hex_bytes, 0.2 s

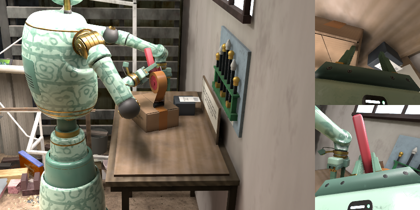R -9 583 1933, 72 -34 61, 37 -56 -74, 22. L 42 764 2079, 8 98 -20, 89 2 46, 69. Base. Camera 1693, 1 38 92, 100 -2 0

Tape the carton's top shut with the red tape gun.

82B74480F8387F277CFFF8008008008008008005DA800800800
